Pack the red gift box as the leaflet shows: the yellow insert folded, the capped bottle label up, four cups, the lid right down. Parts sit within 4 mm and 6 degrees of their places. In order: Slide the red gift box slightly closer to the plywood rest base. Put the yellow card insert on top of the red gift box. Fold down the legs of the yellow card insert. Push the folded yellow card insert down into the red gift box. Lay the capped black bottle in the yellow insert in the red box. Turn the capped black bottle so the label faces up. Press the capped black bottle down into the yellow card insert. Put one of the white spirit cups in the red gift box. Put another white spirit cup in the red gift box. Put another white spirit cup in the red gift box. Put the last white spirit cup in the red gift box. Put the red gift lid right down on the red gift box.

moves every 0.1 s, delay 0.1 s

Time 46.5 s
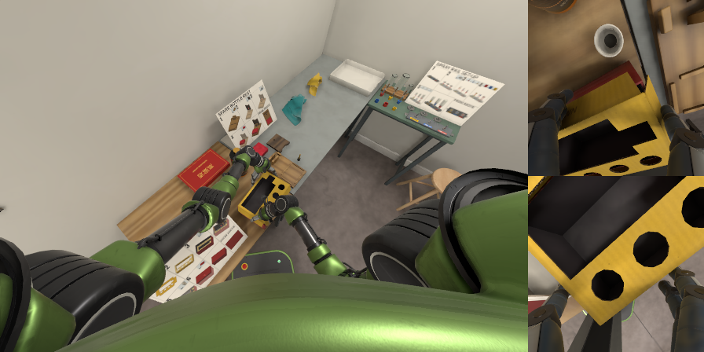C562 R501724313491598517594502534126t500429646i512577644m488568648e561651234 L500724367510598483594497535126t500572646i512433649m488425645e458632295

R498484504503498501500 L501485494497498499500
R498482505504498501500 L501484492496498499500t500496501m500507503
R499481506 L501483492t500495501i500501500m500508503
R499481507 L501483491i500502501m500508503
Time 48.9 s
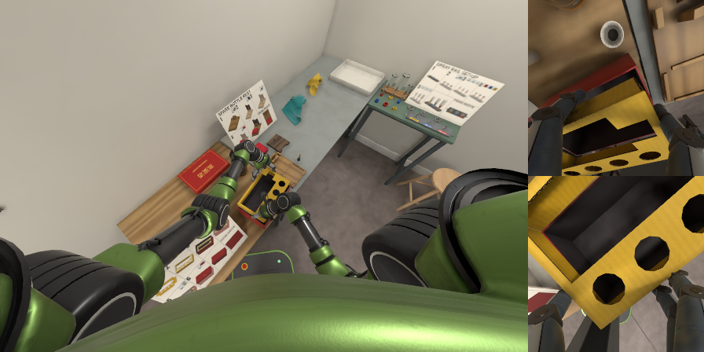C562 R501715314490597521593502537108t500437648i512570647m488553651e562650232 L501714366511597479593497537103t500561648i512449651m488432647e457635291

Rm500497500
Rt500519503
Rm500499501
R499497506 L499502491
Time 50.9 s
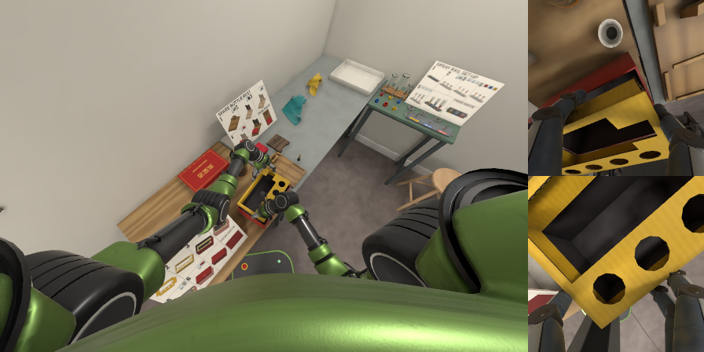C562 R500715314492598519594501535103t500438648i512568648m488548652e561651234 L501715366512596477594497535102t500561648i512450651m488434648e457632295

L500506491499502499500
hold
hold
L499503491
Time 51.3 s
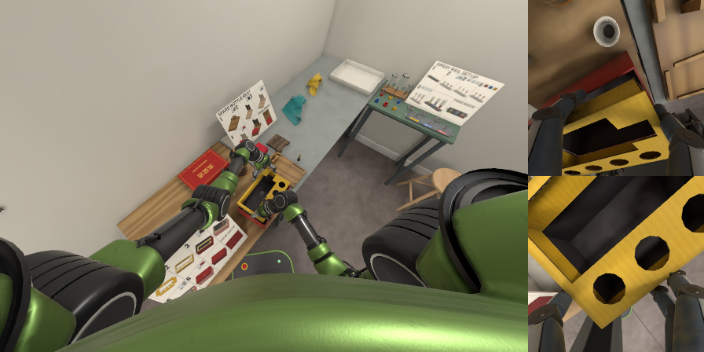C562 R500715314493598517594501533103t500438648i512568648m488548652e561651235 L501717366512596475594497533102t500561648i512450651m488434648e458630297

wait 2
R500498507501500500500t500517503i500483504m500502500 L498503491500500499500t500483503i500500501m500516504
R501499507t500516503i500484504 L498503491500499499500t500484502i500499500m500515503
R501499507501500500500t500515503i500485504m500503500 Lt500485502i500498500
L498503491t500486503i500498500m500514504
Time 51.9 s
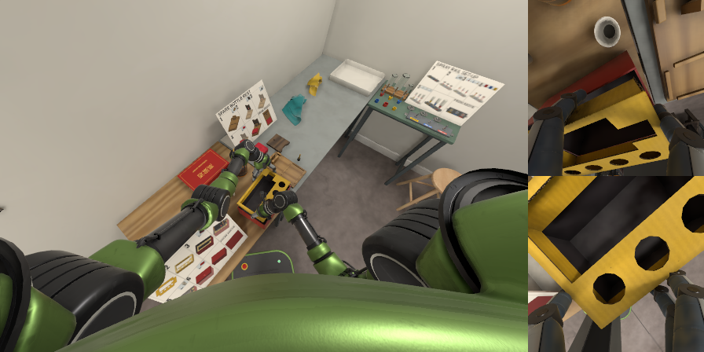C562 R500716314493598518594500534104t500438648i512568648m488550652e561651235 L501717366513596475594496534102t500561648i512450652m488434648e458630297

Rt500514503m500502500 Li500498500
Ri500486503 Lt500487503i500498500m500513503
Rm500502499
hold
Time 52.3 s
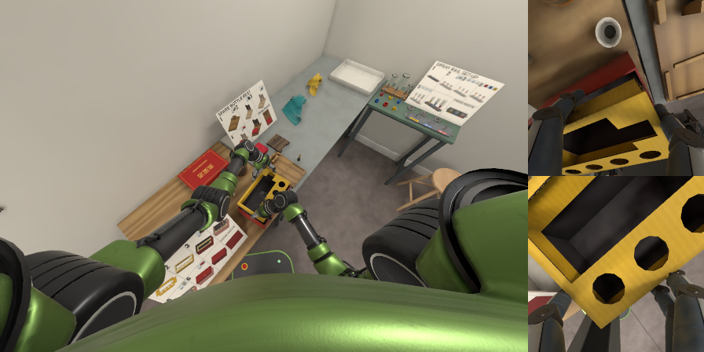C562 R500716315494598518594500534106t500436648i512567648m488552652e561651235 L501717366513596475594496534105t500563648i512448652m488434648e457631296

Ri500487503
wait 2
R499499506 L500506491
R499501506 L500508491
R499503506 L500509491
R499504506 L500509491
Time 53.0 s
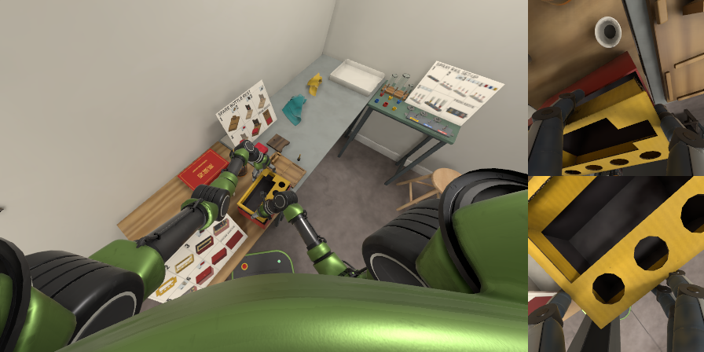C562 R500717314494598518594500534107t500436648i512567648m488553651e561651235 L501718366513596475594496534105t500563648i512448652m488434648e457630297

R499504506 L499509491
R499503506 L499509491
R499502506 L499508491
hold
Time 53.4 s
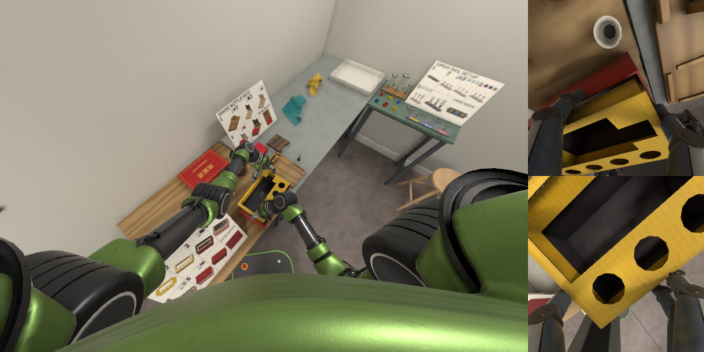C562 R500719314494598518594500534107t500436648i512567648m488553651e561651235 L501720366513596475594496534105t500563648i512448652m488434648e458629298

hold
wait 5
R499499506 L499506491
R500499504 L498506493
R501499502t500511502i500490502 L497506495t500490502m500509503
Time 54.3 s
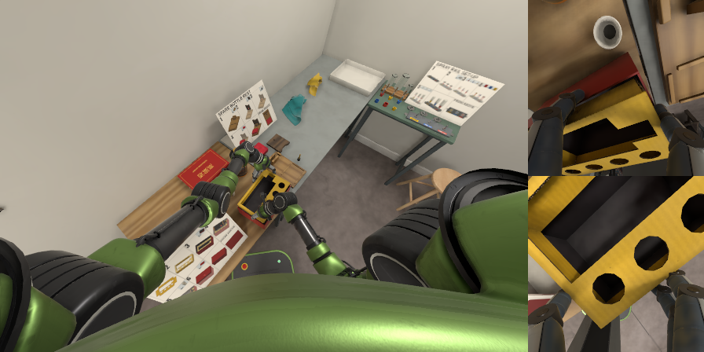C562 R500719315493598518594500534107t500437648i512567648m488553651e561651235 L501720366513596475594496534105t500562648i512448652m488434648e458628299

R502499501t500503501i500497501 L496506497t500497501m500503501
R502499499t500499500i500501500m500501500 L496506498t500501500i500499500m500499500
R502499498t500497500i500503500m500502500 L496506500t500502500i500498500m500498500
R502500496t500497501m500504501 L496505501t500503501i500496501m500497501
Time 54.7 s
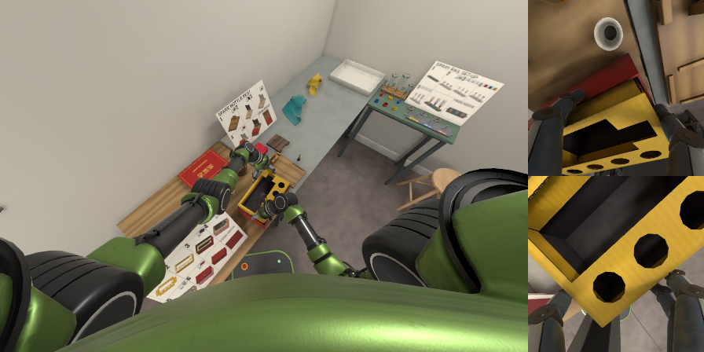C562 R501719314493598518594500534108t500436648i512568648m488553651e561651235 L500721367513596474594497534107t500564648i512447652m488433648e458626302

Rt500498501 Li500496501
Lm500500501
Lt500498501
hold
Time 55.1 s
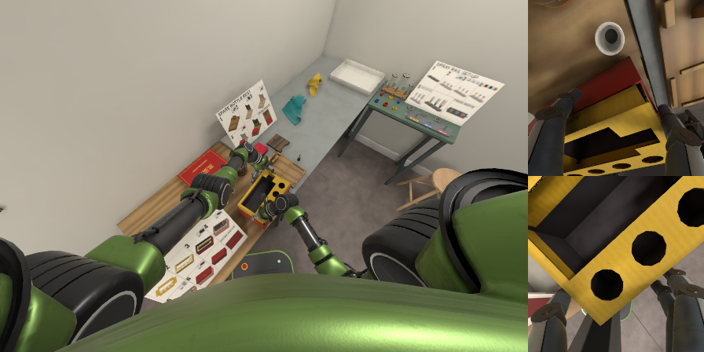C562 R501719313493598518594500533116t500431648i512570648m488558652e561650233 L500722367513596474594496534116t500569648i512443652m488429648e458624304

L499499498t500497501
Rt500502501
Lt500497501
hold
Rt500502500
Lt500497501
Rt500502500
Rt500502500 Lt500497501
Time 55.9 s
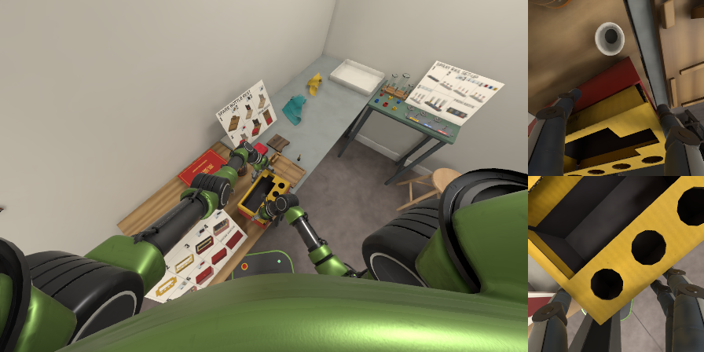C562 R502719313493598518594500533115t500432648i512570648m488557652e561650233 L500722367513596475594496534114t500568649i512443652m488430649e458624304

R501497497 L498497500
R502493494 L497492503t500496501
R503482492t500501501 L496481506
R503468491 L496466507
R507457489t500496499i500502499m500508498 L496456505502504501500t500507497i500484495m500497499
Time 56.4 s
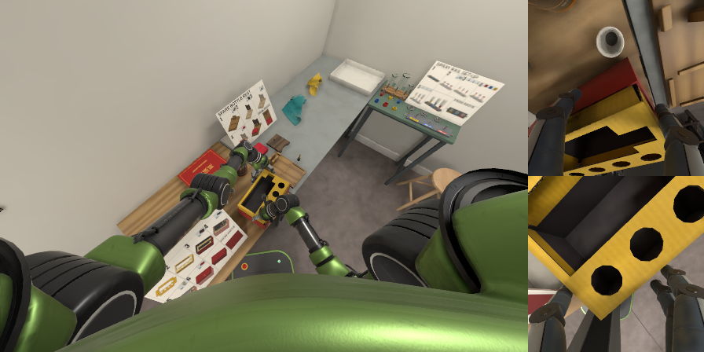C562 R502718312493598518594500533113t500433648i512570648m488557652e562650232 L499721368513596475594496534112t500565649i512443652m488430649e458624303

R515451484499501500500t500494498i500503499m500512497 L497454501505511502500t500502499i500490496m500502500
R526453479t500493497i500503499m500513496 L499463494508520503500t500507497i500487495m500498499
R538459473t500495498i500503499m500510497 L502478483510529503500t500497501i500500499m500505501
R544466470500500500500t500497498m500506497 L504488470510536502500t500488503i500508502m500510503
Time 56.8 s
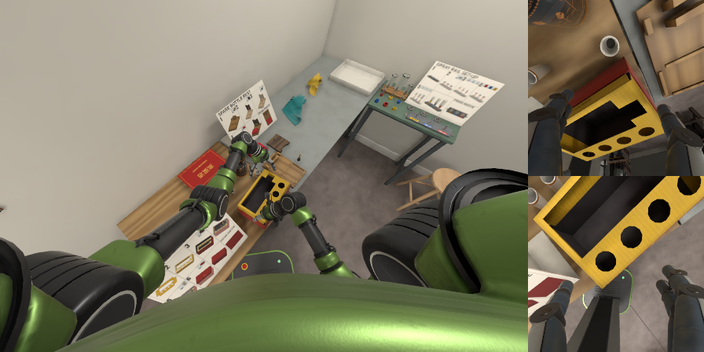C562 R506703308493598518595501532124t500429647i512572647m488567650e565648225 L498707370509597478597496524119t500568648i512432649m488430648e457631296

R543473471t500498499m500504498 L505490457510539500500t500502499i500497499m500498499
R534481476 L504491447509540499500t500498500i500502500m500501500
R520489485500499499500 L503495442510540499500t500509496i500495497m500494497
R508495492 L502501444510537499500t500502499i500499499m500499499
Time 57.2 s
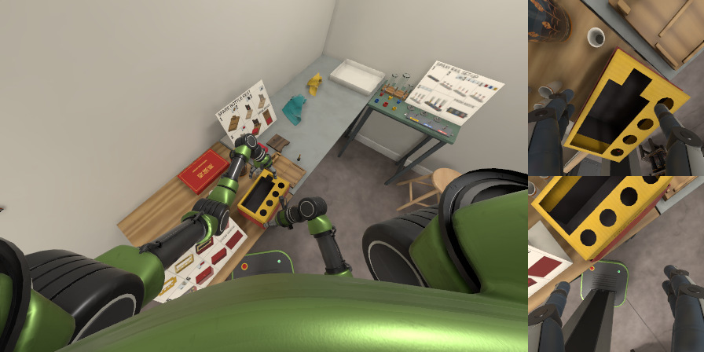C562 R518694300492598518595501532126t500426646i512573647m488573647e562643211 L499703361502599487599497488113t500564649i512434649m488434649e456638286

L502504452509530499500t500505497i500497498m500497498
L502505464506522499500t500499500i500501500m500501500
L501503479t500502499i500498499m500499499
hold
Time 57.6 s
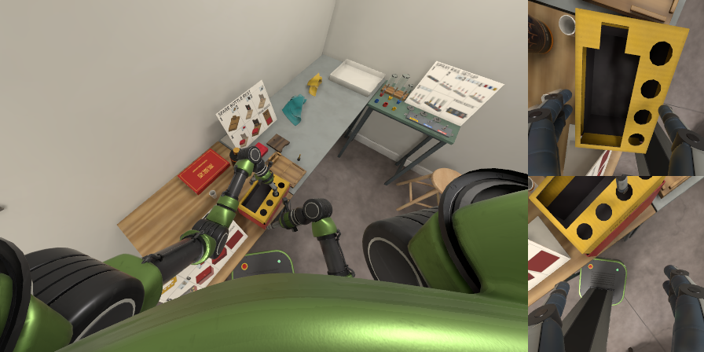C562 R522692297493598518594501533126t500425645i512573647m488574647e561642209 L500703344500600498587499450121t500569646i512432647m488431647e455646272

Lt500502499
hold
hold
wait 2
L500507499500499500500
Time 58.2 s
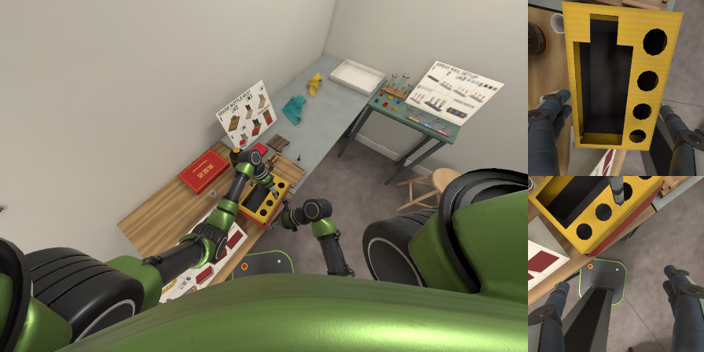C562 R522692297493598518594501533126t500425645i512573647m488574647e561642209 L500704341500600500583500444123t500571645i512430647m488430647e455646270

L501515499
L501523499501498500500
L500525499
L500526498
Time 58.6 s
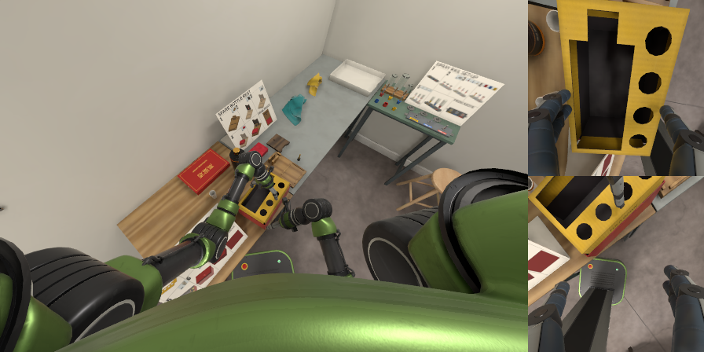C562 R522692297493598518594501533126t500425645i512573647m488574647e561642209 L500708341500600500583500445123t500571645i512430647m488430647e455646270

L499525499
L499525499500500500500
L499525499
L499526499
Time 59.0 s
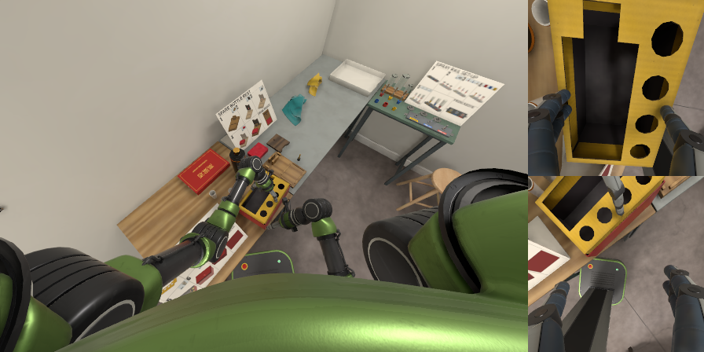C562 R522692297493598518594501533126t500425645i512573647m488574647e561642209 L500716341500600500584500445124t500571645i512430647m488430647e455646271

L499526499
L499526499
L499525499
L499521499t500499501
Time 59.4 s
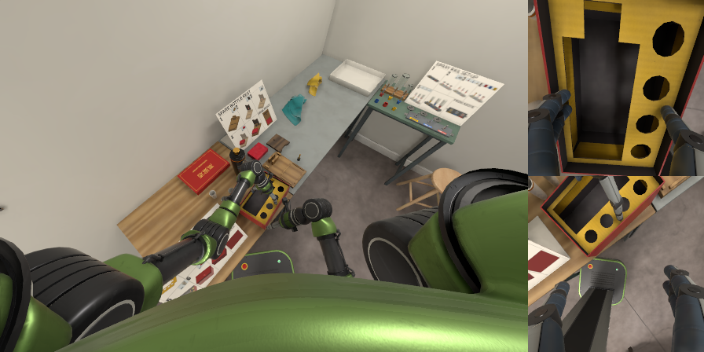C562 R522692297493598518594501533126t500425645i512573647m488574647e561642209 L500725341500600500584500445124t500572645i512430647m488430647e456645273

L499518499
L500515499
L500512499
Lm500499499
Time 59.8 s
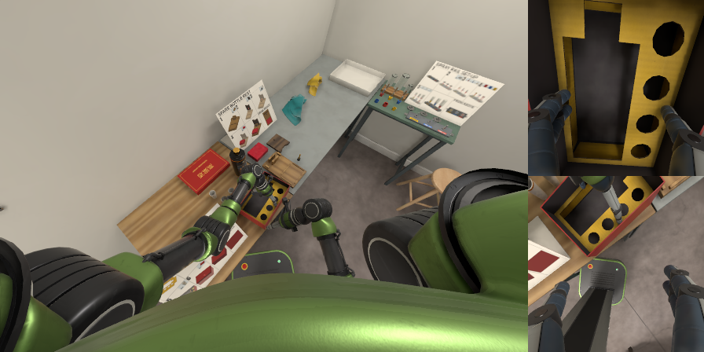C562 R522692297493598518594501533126t500425645i512573647m488574647e561642209 L500731341500600500584500445124t500572646i512430647m488430647e457644275

L499504499
hold
Lm500499500
Lt500498500
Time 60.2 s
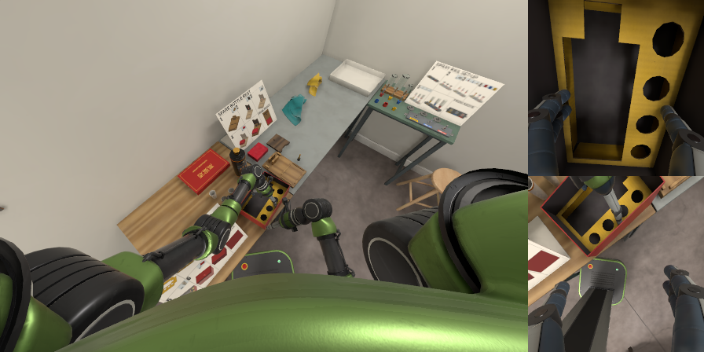C562 R522692298493598518594501533126t500425645i512573647m488574647e561642210 L500733341500600500584500445125t500572646i512430646m488430646e457644276

hold
L499495499
L499483499
L499468499
L499455499t500501500m500501500
L499452499t500501500
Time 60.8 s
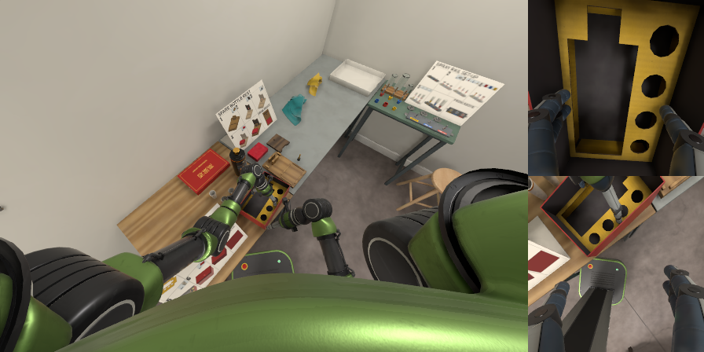C562 R522692297493598518594501533126t500425645i512573647m488574647e561642209 L500729341500600500584500445123t500570646i512430646m488429646e456644274

L499456499
L500467499
L500481499
hold
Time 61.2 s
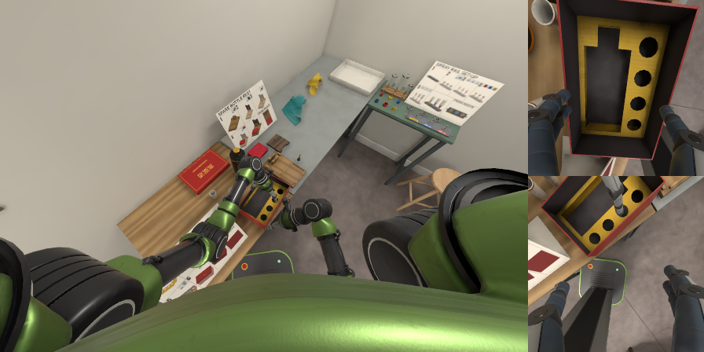C562 R522692297493598518594501533126t500425645i512573647m488574647e561642209 L500716341500600501584500445124t500571645i512430646m488430646e455646270

hold
hold
hold
hold
hold
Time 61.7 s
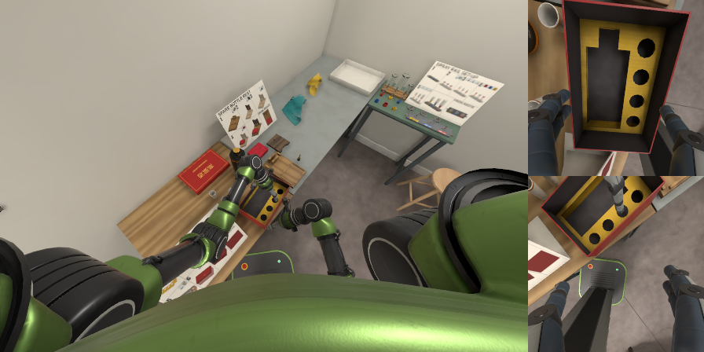C562 R522692297493598518594501533126t500425645i512573647m488574647e561642209 L500712341500600500584500445124t500571645i512430646m488430646e455646270

L495493512503492502500t500492500i500509500m500509500
L489486525507483504500t500488500i500512500m500513500
L483478538511474506500t500488500i500512500m500512500
L479474543513468507500t500489500i500511500m500512500
L476471544515465507500t500489500i500512500m500512500
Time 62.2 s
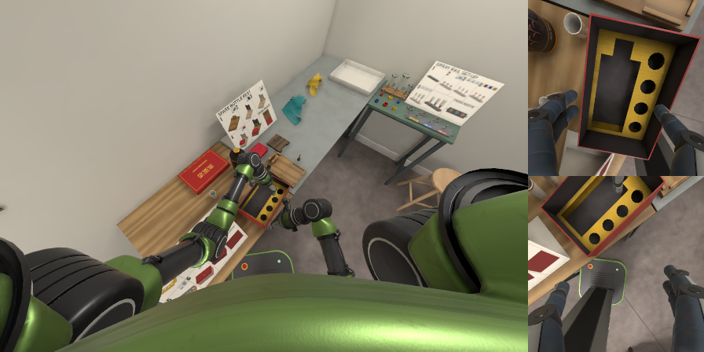C562 R522692297493598518594501533126t500425645i512573647m488574647e561642209 L497709347496600505591506458102t500561646i512441647m488441646e454646271

L475469542516464506500t500489500i500512500m500512500
L474469539516464505500t500489500i500512500m500511500
L473470537516464505500t500496500i500505500m500505500
L473471535517464504500t500495500i500505500m500505500
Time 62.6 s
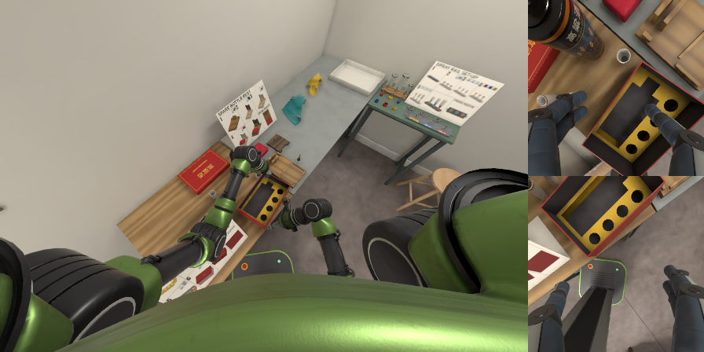C562 R522692297493598518594501533126t500425645i512573647m488574647e561642209 L490701361485598516599516494080t500550646i512452647m488453646e453646271

L473473535518464503500t500499500i500501500m500501500
L474474535519464502500t500494500i500505500m500505500
L475475534519465501500t500497500i500502500m500501500
L476475532520466502500t500495500i500504500m500505500
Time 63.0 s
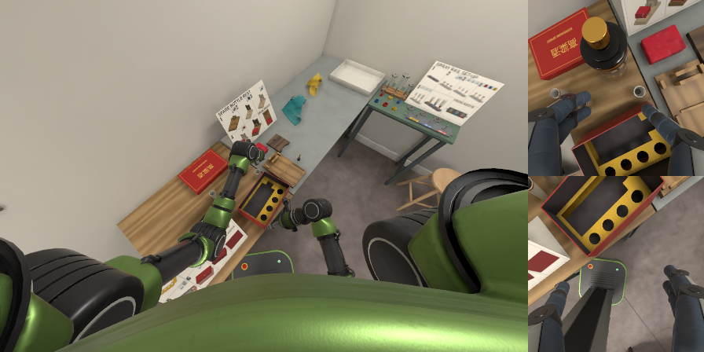C562 R522692297493598518594501533126t500425645i512573647m488574647e561642209 L480691374471592526589516542069t500544646i512458647m488458646e453646271

L477475529520468502500t500500499i500499500m500499500
L481478523518473503500t500501500i500499500m500499500
L487482517514480503500t500501500i500499500
L493489509509488502500
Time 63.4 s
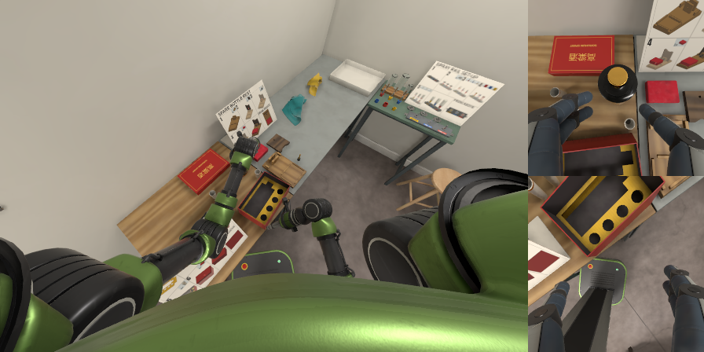C562 R522692297493598518594501533126t500425645i512573647m488574647e561642209 L472683385459586532567505574065t500542645i512459647m488460646e455645273

L496494503
hold
L499499499501499501500
hold
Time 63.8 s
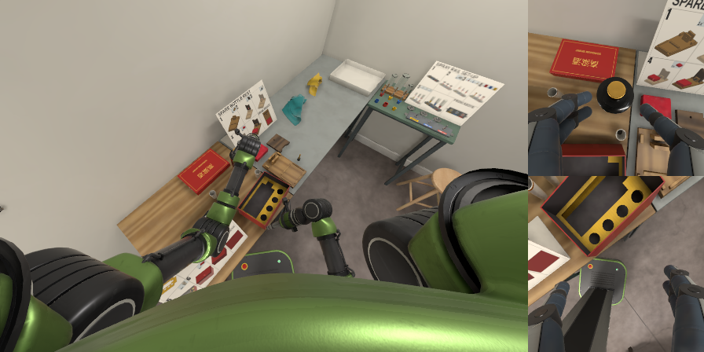C562 R522692297493598518594501533126t500425645i512573647m488574647e561642209 L471680388455582534559500580066t500542646i512459647m488459646e456645274

hold
hold
L493509503
L487518507
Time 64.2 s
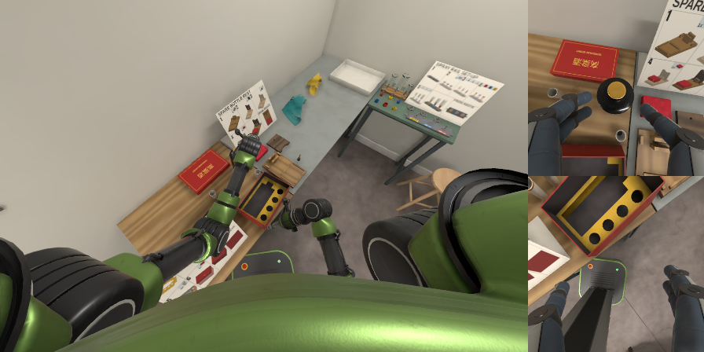C562 R522692297493598518594501533126t500425645i512573647m488574647e561642209 L471680388454582534559500581066t500542646i512459647m488459646e456644274

L483525510
L483525511
L485523510
L487519508
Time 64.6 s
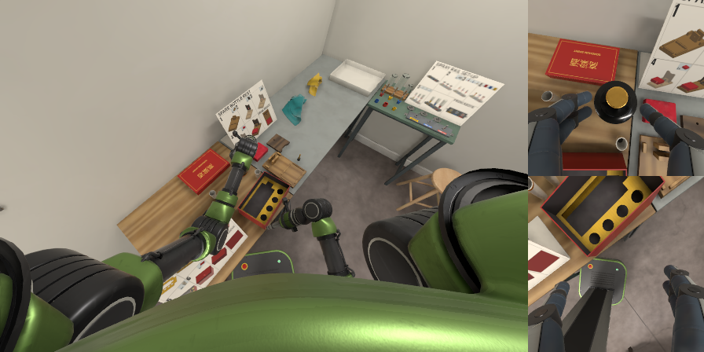C562 R522692297493598518594501533126t500425645i512573647m488574647e561642209 L466687391453582534559500581066t500542646i512459647m488459646e455644276

L492513504
hold
hold
Lt500496500i500504500m500504500
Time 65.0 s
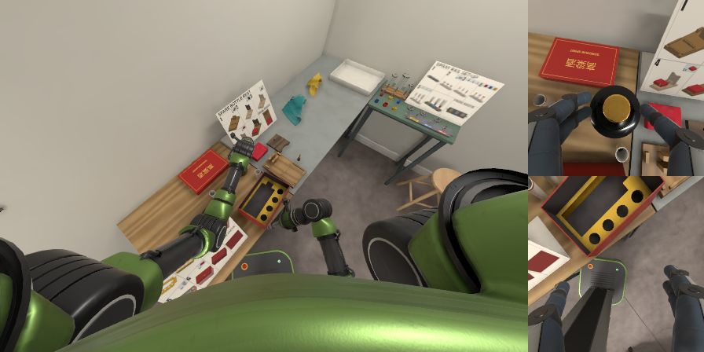C562 R522692297493598518594501533126t500425645i512573647m488574647e562642209 L463692393454582534559500581066t500542646i512459647m488459646e454643277

Lt500495500i500505500m500505500
Lt500495500i500505500m500505500
Lt500495500i500505500m500505500
Lt500495500i500505500m500505500
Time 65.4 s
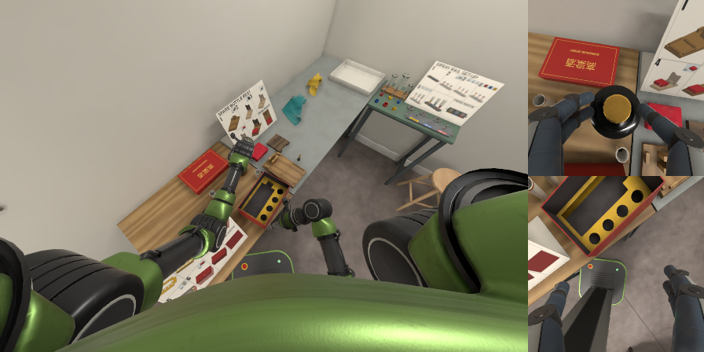C562 R522692297493598518594501533126t500425645i512573647m488574647e561642209 L463692393454582534559500581059t500538646i512462647m488462646e454644277

Lt500495500i500505500m500505500
Lt500495500i500505500m500505500
Lt500495500i500505500m500505500
Lt500495500i500505500m500505500
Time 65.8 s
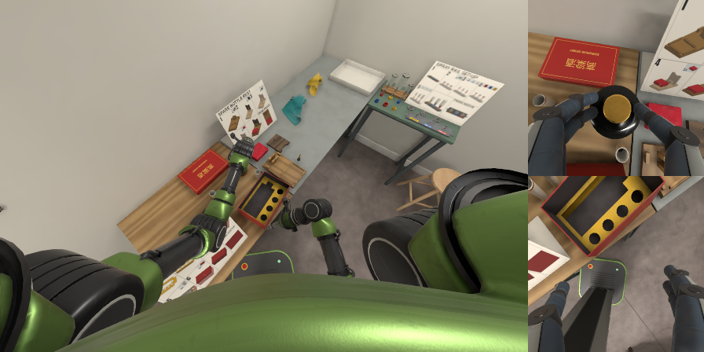C562 R522692297493598518594501533126t500425645i512573647m488574647e561642209 L463692393454582534559500581047t500532646i512468647m488468647e454644277

Lt500495500i500505500m500505500
Lt500495500i500505500m500505500
Lt500495500i500505500m500505500
Lt500499500i500505500m500505500
